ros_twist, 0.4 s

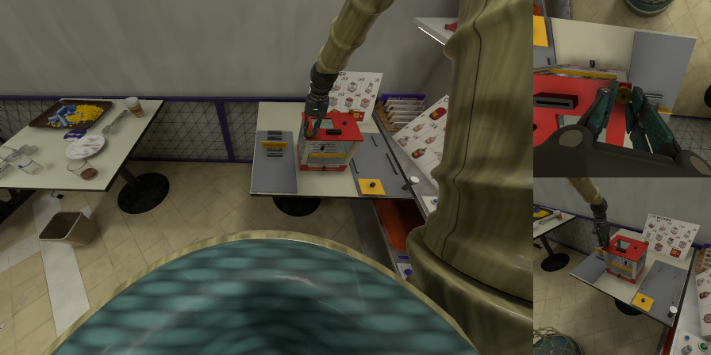R 734 -178 265, 0 0 -100, 20 98 0, 23. Base. Camera 123 1 767, 58 1 -81, 1 -100 0

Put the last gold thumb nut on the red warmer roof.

twist: {linear: {x: 0.001, y: -0.001, z: -0.013}, angular: {x: 0.00, y: -0.02, z: 0.00}}
gripper: {position: 0.000}
cmd_vel: {linear: {x: 0.000, y: 0.000}, angular: {z: 0.000}}
